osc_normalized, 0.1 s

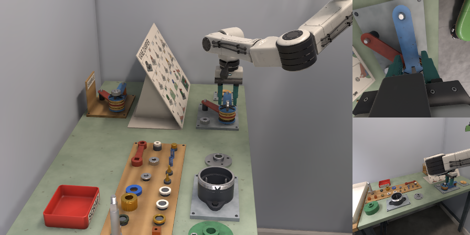R 709 113 933, 0 0 -100, -96 -27 0, 41. Base. Camera 326 1598 1603, 33 -84 -44, -93 -36 0

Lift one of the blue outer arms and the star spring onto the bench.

[0.000, 0.000, 0.000, -0.002, 0.003, -0.002, 0.97, 0.000, 0.000, 0.000]
